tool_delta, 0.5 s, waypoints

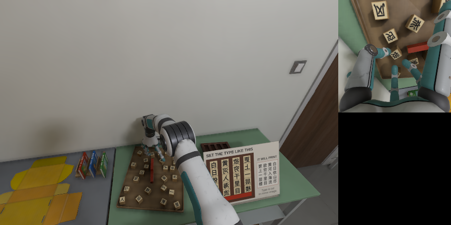R -113 817 701, 0 100 0, -90 0 -44, 39, tips 0 -27 146, 112 -36 130, 16 22 147, -16 23 146, -112 -36 130. Base. Camera 876, 0 58 81, 100 0 0

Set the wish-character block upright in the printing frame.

R502502523500500502501t500501500i502500499m500500500r500500500l498500499 B500500500
